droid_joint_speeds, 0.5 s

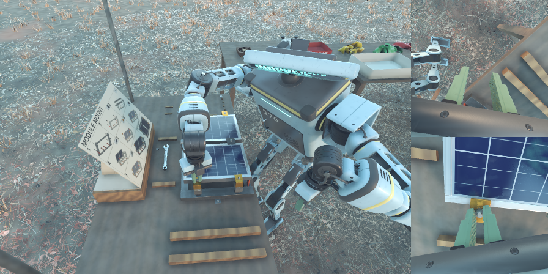R joints 131 2 -107 64 108 -81 160, 578 12 928, 0 0 -100, -98 19 0, 12. L joints 97 72 -47 132 99 -110 -31, 365 331 989, 1 0 -100, 100 1 1, 34. Torso joints 381. Base. Camera 840 460 1643, -41 -60 -69, -82 57 0

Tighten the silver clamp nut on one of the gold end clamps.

[-0.02, 0.00, 0.06, 0.00, -0.05, -0.04, -0.54, 0.75, 0.01, 0.00, 0.00, 0.00, 0.01, -0.01, 0.00, 0.69, -0.003, 0.000, 0.000, 0.000]
